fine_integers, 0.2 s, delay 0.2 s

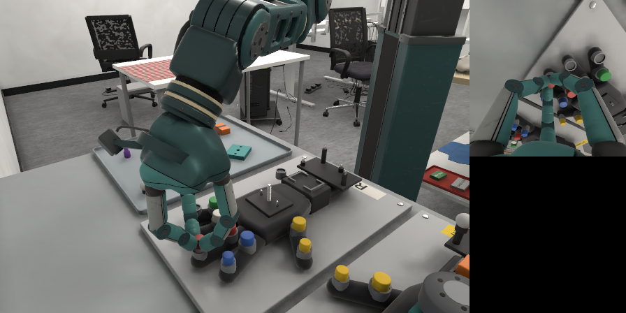R 302 559 63, 0 0 -100, -64 -77 0, 5, tips 0 -6 151, 11 6 152, -13 7 152. Base. Camera 211 845 332, 12 -88 -47, -99 -12 -3
30249,55884,6342,29540,-10608,10,526,0,-558,15089,1061,612,15206,-1296,748,15200,0,0,0

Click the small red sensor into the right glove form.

30284,55916,5519,29543,-10611,10,750,0,797,14279,-1549,-543,13443,1304,-352,13498,4,0,3
